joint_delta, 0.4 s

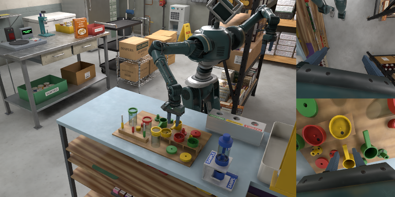R joints 57 106 -89 93 98 -60 -120, 238 -620 79, 0 0 -100, -97 -25 0, 41. L joints -15 124 40 129 -51 84 -126, 304 246 351, 0 0 -100, -1 100 0, 110. Torso joints 484. Base. Camera 1022 -1518 861, -66 59 -47, 66 75 1

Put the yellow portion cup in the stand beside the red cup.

R485471466477503550496490 L500499500500500500500500 B500500500
